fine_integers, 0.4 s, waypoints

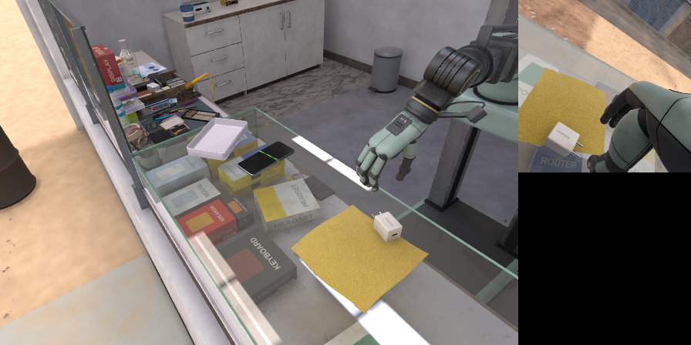R 693 95 119, 0 -1 -100, 97 -24 0, 50, tips 16 17 124, 21 80 125, 4 83 125, -12 84 122. Camera 1183 425 591, -39 -68 -62, -83 55 -9
69330,9516,11873,24708,19357,-116,4962,1560,1668,12417,2091,7951,12538,417,8308,12533,-1228,8399,12160

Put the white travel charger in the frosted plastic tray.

70903,12286,8693,24720,19356,-40,5790,1513,1032,12440,2091,8299,12534,416,8310,12530,-1232,8369,12159
